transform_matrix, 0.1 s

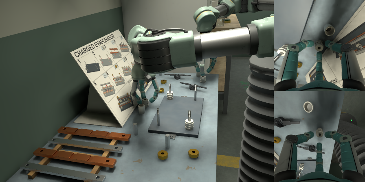R 449 -160 910, 0 -1 -100, -97 26 0, 35, tips 0 -26 146, 22 13 146, -22 13 147. L 561 171 885, 0 0 -100, 26 96 0, 36, tips 0 26 147, 22 -13 146, -23 -13 146. Base. Camera 77 886 1289, 54 -74 -39, -82 -56 -8
right matrix: -0.259 -0.966 -0.001 0.449 -0.966 0.259 -0.009 -0.160 0.009 -0.001 -1.000 0.910; gripper: 0.035; thumb: 0.000 -0.026 0.146; index: 0.022 0.013 0.146; middle: -0.022 0.013 0.147
left matrix: -0.965 0.263 -0.002 0.561 0.263 0.965 -0.002 0.171 0.002 -0.002 -1.000 0.885; gripper: 0.036; thumb: 0.000 0.026 0.147; index: 0.022 -0.013 0.146; middle: -0.023 -0.013 0.146
base: 0.000 0.000 0.000

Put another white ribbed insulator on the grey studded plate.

right matrix: -0.257 -0.967 -0.001 0.449 -0.967 0.257 -0.006 -0.160 0.006 -0.001 -1.000 0.910; gripper: 0.036; thumb: 0.000 -0.025 0.146
left matrix: -0.965 0.262 -0.002 0.561 0.262 0.965 -0.002 0.170 0.001 -0.003 -1.000 0.876; thumb: 0.000 0.025 0.147
